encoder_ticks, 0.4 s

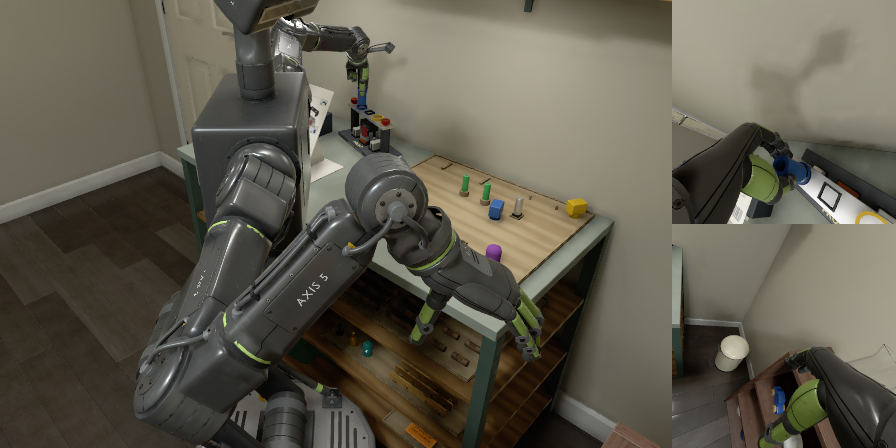R joints -34 75 79 119 89 -98 15, 314 -461 359, 0 0 -100, 100 0 0, 96, tips 15 -12 123, 21 106 124, 4 106 125, -13 107 122, -28 104 102. L joints 39 101 -62 56 80 -50 56, 230 856 183, 1 0 -100, -6 -100 0, 20, tips 15 -31 124, 24 -64 125, 5 -66 125, -10 -42 56, -22 -41 51. Torso joints 443. Base. Camera 174 -902 801, -2 84 -55, 100 1 -1
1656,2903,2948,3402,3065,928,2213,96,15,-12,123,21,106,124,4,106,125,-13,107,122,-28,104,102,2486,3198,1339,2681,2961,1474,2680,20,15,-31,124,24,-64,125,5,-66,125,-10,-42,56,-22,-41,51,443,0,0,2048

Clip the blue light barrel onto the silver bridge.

1656,2904,2947,3402,3065,928,2214,96,15,-12,123,21,106,124,4,106,125,-13,107,122,-28,104,102,2482,3189,1326,2676,2962,1490,2687,4,18,-57,113,22,-50,120,5,-52,119,-10,-42,57,-22,-41,51,443,0,0,2048
